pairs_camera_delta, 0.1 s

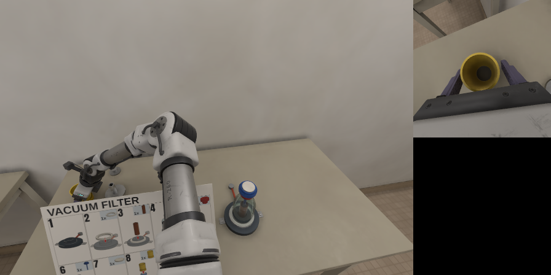R -503 233 724, -59 64 50, -2 -63 78, 82. Base. Camera 667, 0 -78 -62

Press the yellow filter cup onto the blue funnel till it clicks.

position x=+1 y=+0 z=+0 grip=-40 | base forward=+0 left=+0 turn_left=+0.0
